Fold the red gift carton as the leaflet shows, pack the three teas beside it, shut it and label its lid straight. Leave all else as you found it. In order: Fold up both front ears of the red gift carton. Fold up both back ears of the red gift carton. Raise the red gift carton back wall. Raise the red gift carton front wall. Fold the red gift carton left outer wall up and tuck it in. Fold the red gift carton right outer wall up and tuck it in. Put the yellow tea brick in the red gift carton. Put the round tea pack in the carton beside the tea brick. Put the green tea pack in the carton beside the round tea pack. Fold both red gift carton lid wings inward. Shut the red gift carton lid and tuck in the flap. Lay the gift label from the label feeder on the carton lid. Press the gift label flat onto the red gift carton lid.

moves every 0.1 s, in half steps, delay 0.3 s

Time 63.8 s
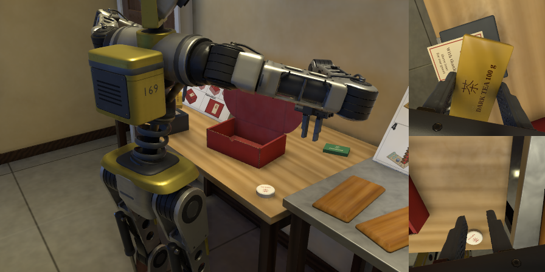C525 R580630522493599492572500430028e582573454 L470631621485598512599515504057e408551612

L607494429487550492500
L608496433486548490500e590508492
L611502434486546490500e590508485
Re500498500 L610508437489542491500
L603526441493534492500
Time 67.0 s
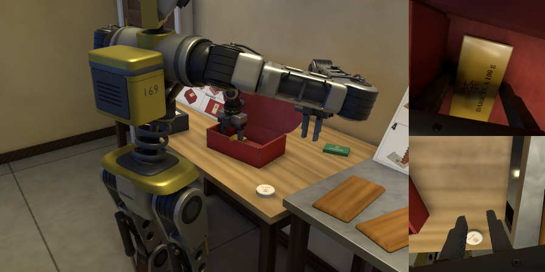C525 R580630522493599492572500430028e582573454 L524665587500600500572500431071e463574602

hold
R484506490505470503500 L500466500
R471512482508440504500 L500432500
R469514476508428506500 L500416500
R473512482508428506504 L500420500e489448512
R476512485508430506500 L497418505
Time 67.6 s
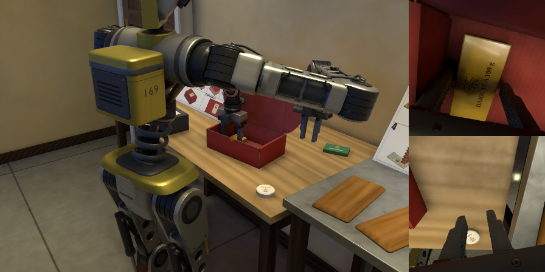C525 R578631521492600493581502441028e582573453 L524660587500600500572500431068e463572603

R477510487508432506508 L490416508
R479510486508430506500 L464426525
R479508486508430506507 L438440541
R479508488508430506500 L419462554501502502500e416470527
R479508488510428505507 L414478558e411476523
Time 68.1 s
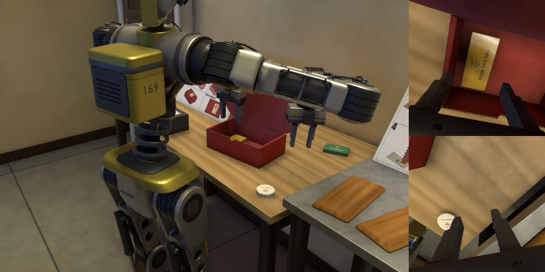C525 R571634516491600496600509503040e581572447 L522638588500600500572500431068e458559607

R480508485510426505500 L412490560500500500500e404484517
R480508485508428506508 L411496563
R479510486508428506500 L411500563
R479508488508428506507 L419498560
R479508486508430506500 L449500538
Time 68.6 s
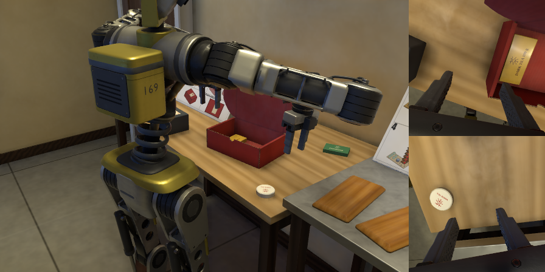C525 R566636512488599498576510564063e580571443 L501630603501600501572500430068e436552614

R478510484508432506509 L482500514
R478512484508432506500e499492492
R475510483508430506500
R470510480510428505500 L502500499498498501500
R470514478508434504500
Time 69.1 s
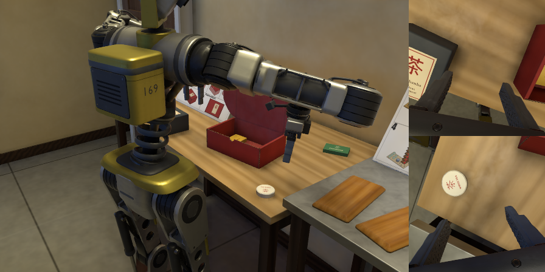C525 R560639509485599497521507598078e579571440 L487630613501600500572500430068e418552614

R480510485505458503500 L500500500500500500500
R492504494503484501503 L500502500
hold
hold
hold
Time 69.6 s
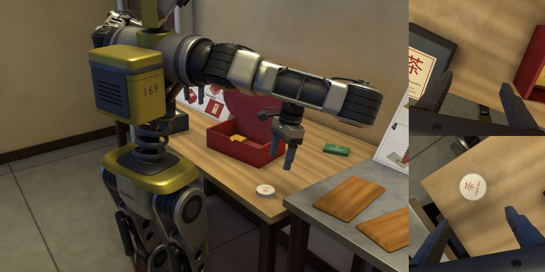C525 R554641504484599495470500595079e578571439 L487630613500600500572500431068e418552614

hold
R479532492
R460568486
R455586483
R464586487
R478574490
R490554495
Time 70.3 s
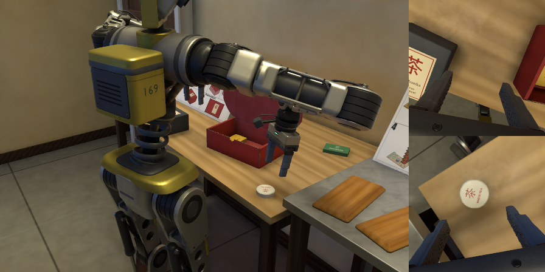C525 R549648503484599495470500595081e578573439 L487630613500600500572500431068e418552614

R497528499
R498510501
hold
R500500500500500500467
hold
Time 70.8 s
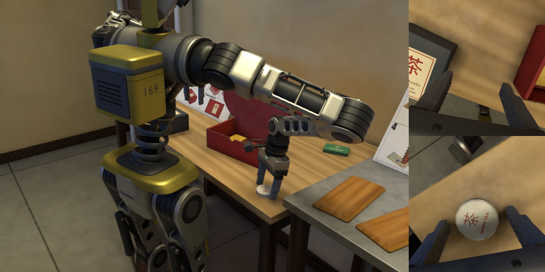C525 R544665501483599495470500595081e576581442 L487630613500600500572500431068e418552614

hold
hold
R500498500500500500490
R500500500500500500490
R500500500500500500490
hold
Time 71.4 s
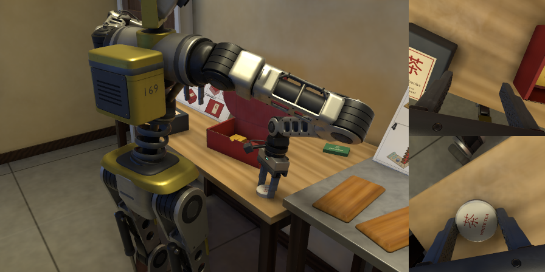C525 R544665501483599495470500595055e576581442 L487630613500600500572500431068e418552614

hold
R503470501500502500500
R502440508500504500500
R498416532497514499500
R492408559492526496500
R490414583492534494500e521510584
R486428599491538492500e521514609
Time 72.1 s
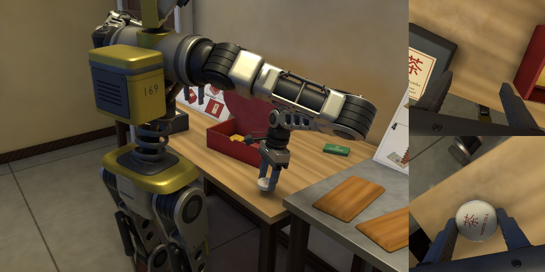C525 R544657502484599495472500596055e577579441 L487630613500600500572500431068e418552614

R486444612493546492500
R486456618496552493500
R486466623503558497500
R484472625508560499500
R481478628511560501500
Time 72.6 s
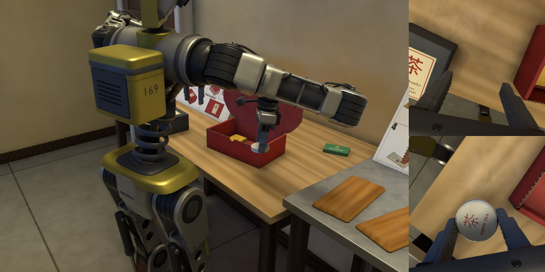C525 R541637527488599494508507599055e581581463 L487630613500600500572500431068e418552614

R481486628513558502500
R481508622512552504500
R482528607509542503500
R490526564507524502500
R497512522
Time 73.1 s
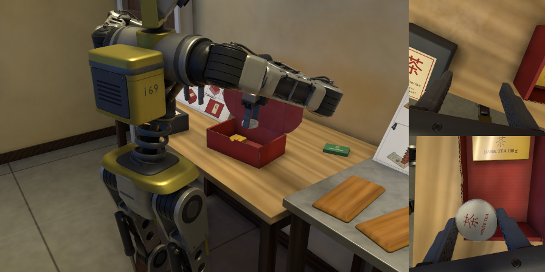C525 R536631560487599507558502582055e576585490 L487630613500600500572500431068e418552614

R503502501502502499500
hold
hold
R497538503
R492574507
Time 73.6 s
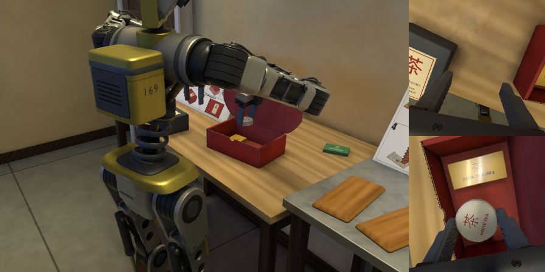C525 R534635571487598512569500572055e571588499 L487630613500600500572500431068e418552614

R490588508
R494582506
R495578504
R497572503
R497554503e489514504
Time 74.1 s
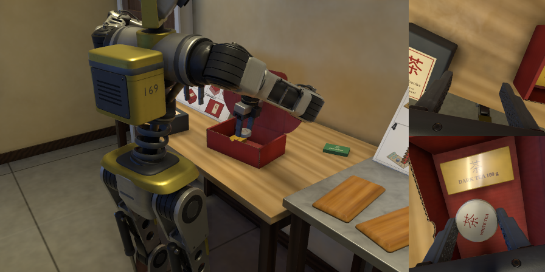C525 R533650573487598512569500572055e568593499 L487630613500600500572500431068e418552614

R497532503
R500514500
R499504498500500500515
R500500500500500500511
hold
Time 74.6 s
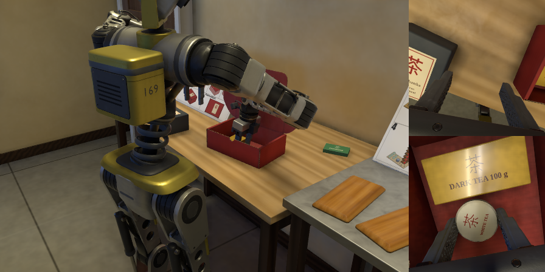C525 R532664574488598512569500572055e564598500 L487630613500600500572500431068e418553614

hold
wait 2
R503462497
R504426494
R507408496
R506412492500502500500
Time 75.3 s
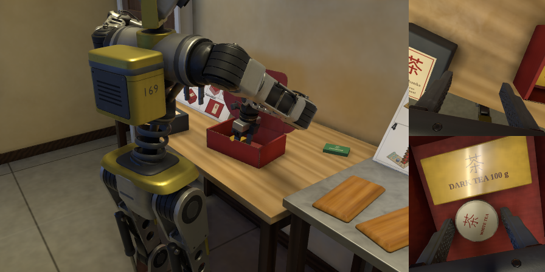C525 R532664574487598512569500572066e564598500 L487630613500600500572500431068e418553614

R517410482501508502500
R529414465503518501500
R548434442503532503500
R565458424504542505503
R583480418504552505500
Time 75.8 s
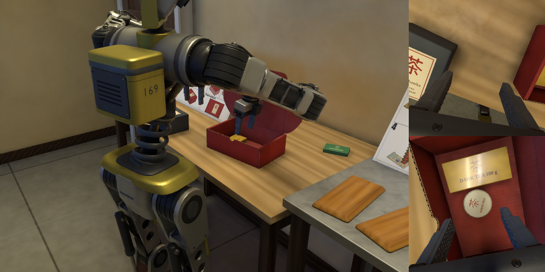C525 R534642571487598513571500570066e570591498 L487630613500600500572500431068e418553614

R593492425506558504509e526478386
R601500437507560502500
R609506447509560501507
R616510462512558498500 L500500500
R622512475514556498509
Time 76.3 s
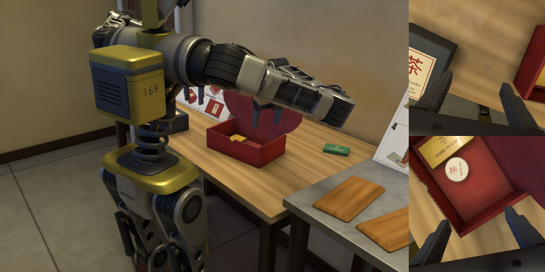C525 R553631553492597522593500536077e579585472 L487630613500600500572500431068e418553614

R623514489518550496500
R625516501519546494511
R622518519519542494500
R617522535519538494506
R605526556516534497500
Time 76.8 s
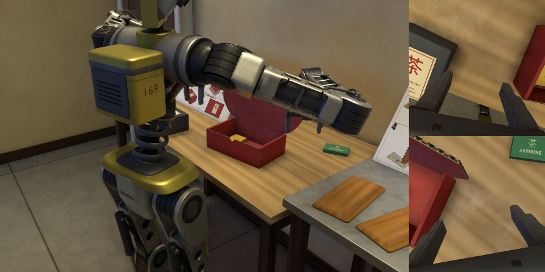C525 R584634544507594534599498485093e580581453 L487630613500600500572500431068e418552614

R587526566512528498500
R550516549508516498500
R516504522
hold
hold
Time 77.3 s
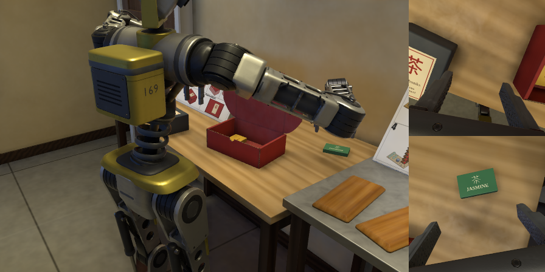C525 R613640554523588543588500452110e579587462 L487630613500600500572500431068e418552614

R498502501500500500500
hold
R506514511e501500515
R514536531500498500500
R519554546500496500500
